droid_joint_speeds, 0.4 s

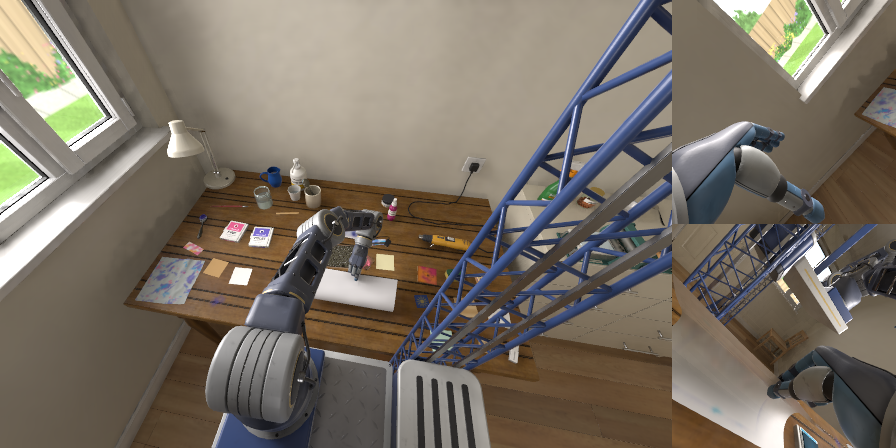R joints 88 102 -46 43 40 110 161, 77 -540 109, 8 41 -91, 21 88 42, 0, tips 13 36 106, 14 45 106, 5 37 56, -8 35 50. L joints -7 7 31 106 -38 43 59, 623 -100 596, 0 0 -100, -100 0 0, 81, tips 13 10 103, 18 -89 104, 3 -89 105, -11 -90 102. Torso joints 728. Camera 75 -77 964, 11 -63 -77, -99 -17 0

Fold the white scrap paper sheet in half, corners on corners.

[0.00, 0.04, 0.01, -0.01, 0.01, -0.03, 0.01, 1.00, 0.000, 0.000, 0.000, 0.000, 0.000, 0.000, 0.000, 0.000, 0.000, 0.000, 0.000, 0.000, 0.00, 0.00, 0.00, 0.00, 0.00, 0.00, 0.00, 0.00, 0.000, 0.000, 0.000, 0.000, 0.000, 0.000, 0.000, 0.000, 0.000, 0.000, 0.000, 0.000, 0.000]
